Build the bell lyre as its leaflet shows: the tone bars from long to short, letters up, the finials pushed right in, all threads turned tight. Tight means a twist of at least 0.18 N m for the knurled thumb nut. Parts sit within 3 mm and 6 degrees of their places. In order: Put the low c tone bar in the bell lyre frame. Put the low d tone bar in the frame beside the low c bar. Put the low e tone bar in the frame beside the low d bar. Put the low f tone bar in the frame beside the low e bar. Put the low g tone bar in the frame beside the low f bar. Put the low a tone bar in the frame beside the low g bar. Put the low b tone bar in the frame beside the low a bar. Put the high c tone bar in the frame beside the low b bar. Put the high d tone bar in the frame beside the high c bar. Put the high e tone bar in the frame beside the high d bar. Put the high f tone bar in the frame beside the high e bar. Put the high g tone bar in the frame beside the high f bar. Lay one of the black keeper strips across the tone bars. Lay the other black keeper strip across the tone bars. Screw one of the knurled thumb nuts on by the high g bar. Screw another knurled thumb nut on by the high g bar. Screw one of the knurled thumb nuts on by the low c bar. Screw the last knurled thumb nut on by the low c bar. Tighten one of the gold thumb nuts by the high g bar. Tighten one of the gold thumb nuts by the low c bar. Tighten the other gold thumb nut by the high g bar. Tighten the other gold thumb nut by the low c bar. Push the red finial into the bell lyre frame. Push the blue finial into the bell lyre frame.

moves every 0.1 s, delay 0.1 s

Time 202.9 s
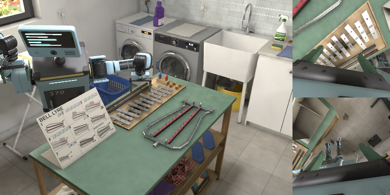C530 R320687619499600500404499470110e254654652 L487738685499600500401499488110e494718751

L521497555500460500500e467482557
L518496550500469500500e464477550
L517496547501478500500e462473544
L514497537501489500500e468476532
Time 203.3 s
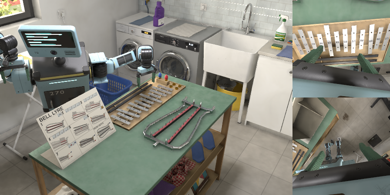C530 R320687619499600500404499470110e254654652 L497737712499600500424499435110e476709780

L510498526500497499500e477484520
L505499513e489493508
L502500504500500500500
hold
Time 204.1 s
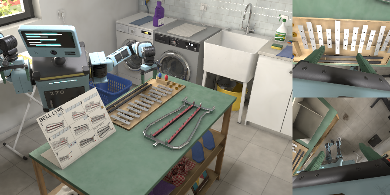C530 R320687619499600499404499470110e254654652 L500742719500600500428500430086e468702787

L504543505501492500460
L504547505500491500466
L504545505500492500500e498505503
L504536506500494500500e499506502
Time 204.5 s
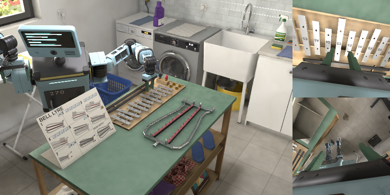C530 R320687619499600499404499470110e254654652 L501759721499600501436500423037e466702788

L505526505500495499500e499504502
L503514504
L501504501
L500500500500500500500
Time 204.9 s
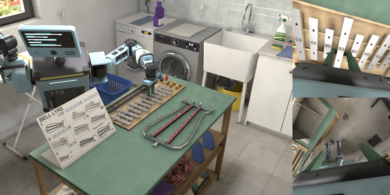C530 R320687619499600499404499470110e254654652 L503768723500600501441500419037e466704789

hold
L500501500
L500506500
L500511499499500501500
L500513499
L500513500
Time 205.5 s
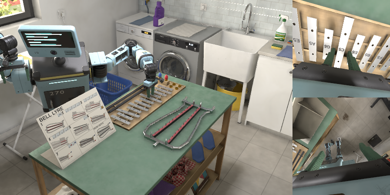C530 R320687619499600499404499470110e254654652 L503771723499600500441500419037e466704789

L500509500
L500506500
hold
hold
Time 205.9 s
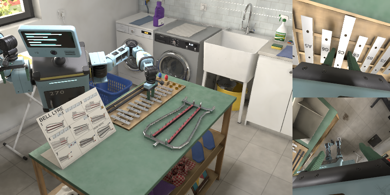C530 R320687619499600499404499470110e254654652 L503775722499600500441499419037e467705788

hold
L500500500500500500463
hold
hold
hold
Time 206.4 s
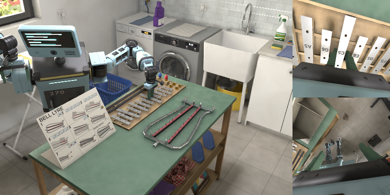C530 R320687619499600499404499470110e254654652 L503775722499600500441499419024e467705788

L500496500
L500490500e498501502
L500480496e500501500
L501468489e505498496
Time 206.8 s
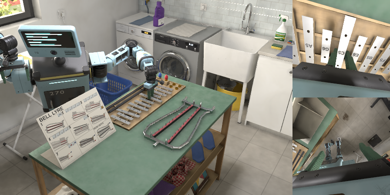C530 R320687619499600499404499470110e254654652 L503773722499600500441499419024e466705788

L503469476e516499487
L505481461e529502474
L507492450e536505464
L508497447e536508459
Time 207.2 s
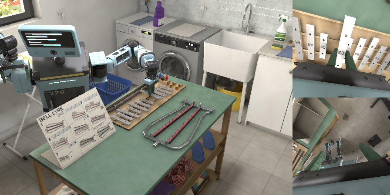C530 R320686619499600499404499470110e254654652 L504762713499600500441499419024e473705782

L507500448e533511457
L507500448e530514455
L507500448
L507500447
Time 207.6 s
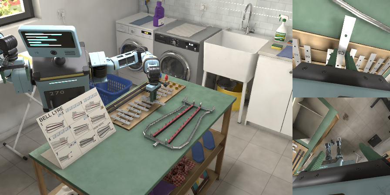C530 R320686619499600499404499470110e254654652 L508761690499600500441500419024e488710764

L507501447500499499500
L508500448
L508500449
L507500448
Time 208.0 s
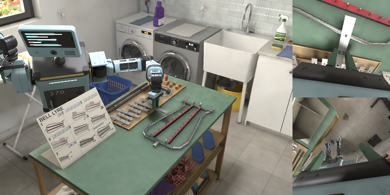C530 R320687619499600499404499470110e254654652 L512761664499600501442500419024e498719735

L507500448
L507500448e498509447
L508499448e494505446
L508499448e490502445
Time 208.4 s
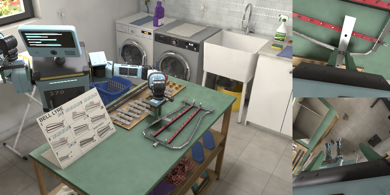C530 R320686619499600499404499470110e254654652 L515761644499600501442500419024e498723717

L508500448e486499443
L508499449
L507502453
L507508458
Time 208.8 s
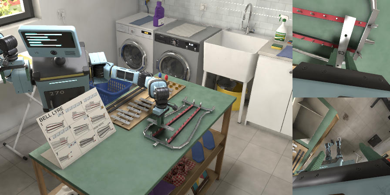C530 R320687619499600499404499470110e254654652 L518761622499600501442500419024e492723692

L506513469
L504513485
L503510497
hold
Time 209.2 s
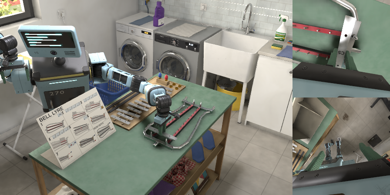C530 R320687619499600499404499470110e254654652 L520767608499600500442500419024e483721675

L501501501
hold
hold
L500500501
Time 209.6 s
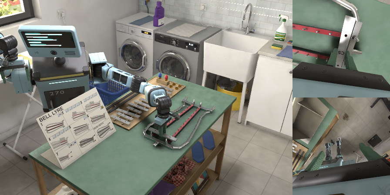C530 R320687619499600499404499470110e254654652 L520768609500600500442500419024e483722675

L501500504
L501501506
L500501505
L500503503
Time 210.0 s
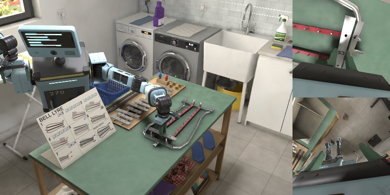C530 R320687619499600499404499470110e254654652 L521768610500600500442500419024e485723678

L500504501
L500505500
L500505500
L500505500
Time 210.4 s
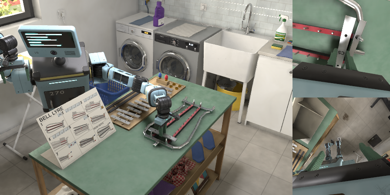C530 R320687619499600499404499470110e254654652 L521769611500600500442500419024e485723679

L500504500
L499504500
L500504500
L500504500
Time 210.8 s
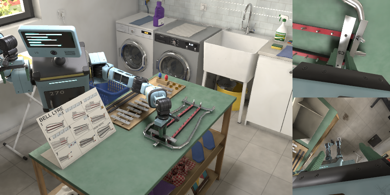C530 R320687619499600499404499470110e254654652 L520772611500600500442500419024e485724679

L500504500
hold
hold
L500501500500500500510
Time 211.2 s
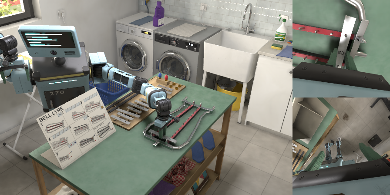C530 R320687619499600499404499470110e254654652 L520773611500600500442500419024e485725679

L500501500500500500503
L500500500
L500498500
L500496500
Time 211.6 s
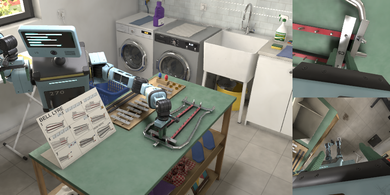C530 R320687619499600499404499470110e254654652 L520773611499600500442500419027e485725679

L500493500
L500492500
L500490500
L499487501
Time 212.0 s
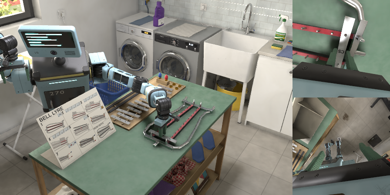C530 R320687619499600499404499470110e254654652 L520771611500600500442500419027e485724679

L495481506
L489479513
L482485522500499500500
L475494529
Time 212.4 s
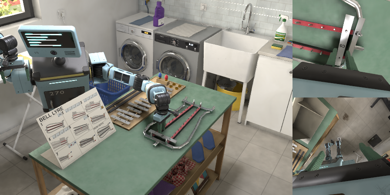C530 R320687619499600500404499470110e254654652 L517762614500600500442500419027e490723687

L471499534500498500500
L468500538
L467500539500498501500
L467500539
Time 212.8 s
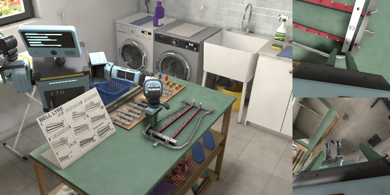C530 R320687619499600500404499470110e254654652 L504762629501600499444500417027e497725706

L467500539501498501500
L467500539
L466500539
L467500539500498502500
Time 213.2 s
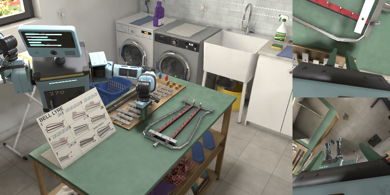C530 R320687619499600500404499470110e254654652 L490761646501600500445501416027e499723722

L467500539
L467501539501498501500
L467505538
L468510537501499501500
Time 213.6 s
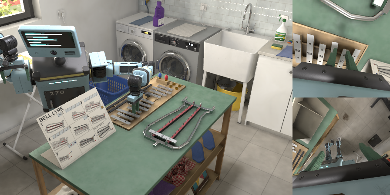C530 R320687619499600500404499470110e254654652 L477762661501600500447500415027e498720733

L474514530500499501500
L482516520500499501500
L491512510
L496506503
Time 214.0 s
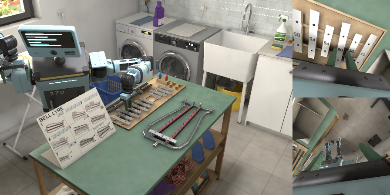C530 R320686619499600499404499470110e254654652 L466768674500600500449500414027e496716744

hold
L500500500
L500500500500500500507
L501503500500499500500
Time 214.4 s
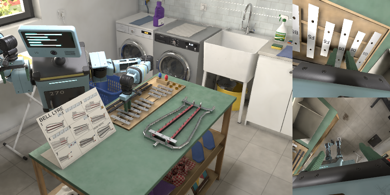C530 R320687619499600499404499470110e254654652 L465769674500600500449500414027e496716744

L501507500
L502510501
L501510501500499500500
L500509500
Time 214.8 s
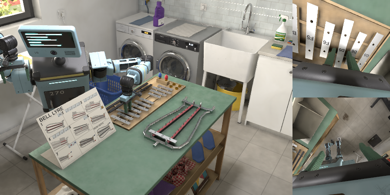C530 R320687619499600499404499470110e254654652 L466771675500600500450500414034e496716745

L500508500
L500506500
L500504500
hold
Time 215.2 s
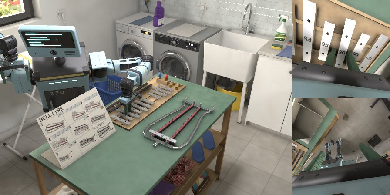C530 R320687619499600499404499470110e254654652 L466775675500600500450500413034e496716745

hold
L500500500500500500466
hold
hold
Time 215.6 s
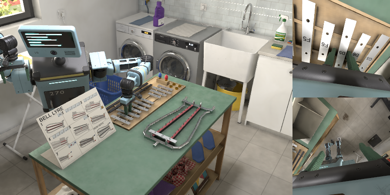C530 R320687619499600499404499470110e254654652 L466775675500600500450500413032e496716745

hold
hold
L500495500
L500488500
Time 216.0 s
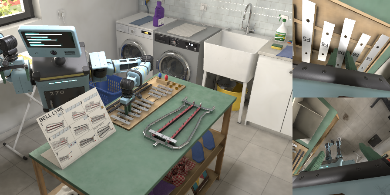C530 R320687619499600499404499470110e254654652 L466775675500600500450500413024e496716745

L504477496
L509467491500501500500
L519470481500502500500
L530482471
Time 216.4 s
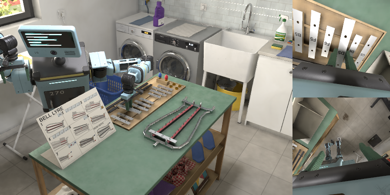C530 R320686619499600499404499470110e254654652 L470763670500600500449500414024e497716742

L537493464500502500500
L540498462e505507470
L540500462500502499500e503506470
L540499462e501509466
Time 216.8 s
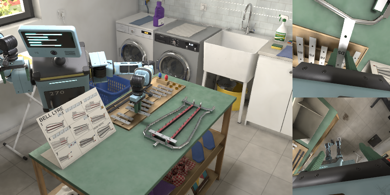C530 R320687619499600499404499470110e254654652 L485761657499600500447500415024e498720732

L539501462500502499500e500509466
L539502462e498506464
L540501462499502499500e496506461
L540500462499502499500
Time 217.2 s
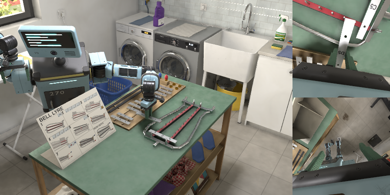C530 R320686619499600499404499470110e254654652 L502761641499600501445500416024e499723717

L539501463500502499500
L538501464
L535504466499502498500
L530510470
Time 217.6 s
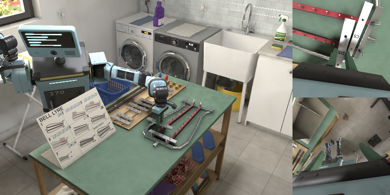C530 R320687619499600499404499470110e254654652 L520761623498600500442499418024e493723693

L522514480
L511514491
L504510498
L501505501
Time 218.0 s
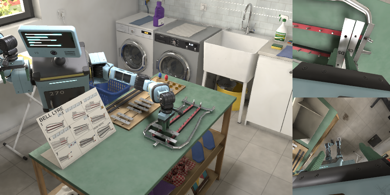C530 R320687619499600499404499470110e254654652 L525766618499600500442499419024e489723685

hold
hold
hold
L500501500
L500503500
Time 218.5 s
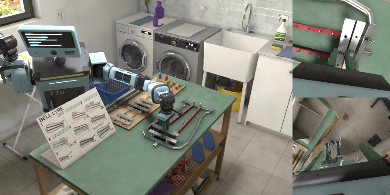C530 R320687619499600499404499470110e254654652 L526767618500600500442500419024e489724685

L500505500
L500505500
L500505500
L500505501
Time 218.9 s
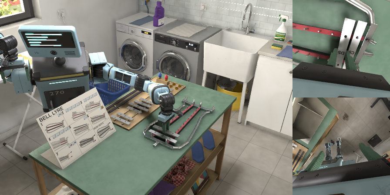C530 R320687619499600499404499470110e254654652 L526769618500600500442500419024e489724685

L500505501
L501504500
L500504500
L500505500
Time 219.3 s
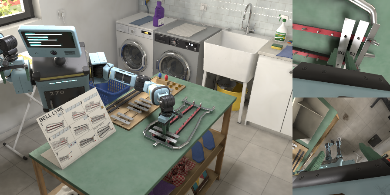C530 R320687619499600499404499470110e254654652 L526771618500600500442500419024e489725686

L500505500
L500504500
hold
hold
